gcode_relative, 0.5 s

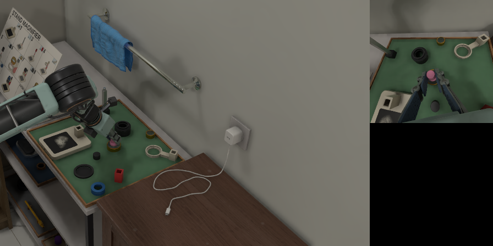R 633 114 797, 55 15 -82, 26 -97 0, 23. Base. Camera -187 -983 1933, 58 54 -61, 73 -68 9

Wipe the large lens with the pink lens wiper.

G91 G1 X4.7 Y8.8 Z-3.4 A0.0 B0.0 C0.0 S14.6
